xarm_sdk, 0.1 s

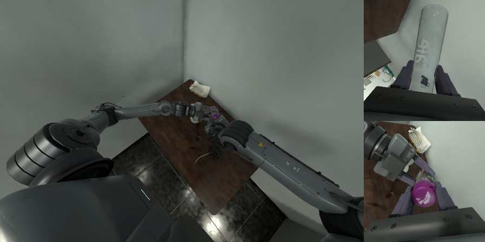R 490 82 1119, 60 32 -73, 80 -23 55, 47. L 541 107 1054, 65 -73 -20, 63 38 68, 48. Base. Camera 200 39 1697, 26 25 -93, 70 -72 0
right.set_servo_cartesian([489.8, 81.5, 1118.6, 143.3, -23.6, 90.3])
right.set_gripper_position(421)
left.set_servo_cartesian([540.6, 107.3, 1054.3, 106.6, 45.2, 53.4])
left.set_gripper_position(436)
base.move(0.0, 0.0, 0.0)

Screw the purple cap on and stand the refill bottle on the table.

right.set_servo_cartesian([489.8, 81.5, 1117.5, 156.5, -37.0, 64.4])
right.set_gripper_position(335)
left.set_servo_cartesian([539.5, 106.4, 1055.7, 102.4, 46.2, 53.0])
left.set_gripper_position(354)
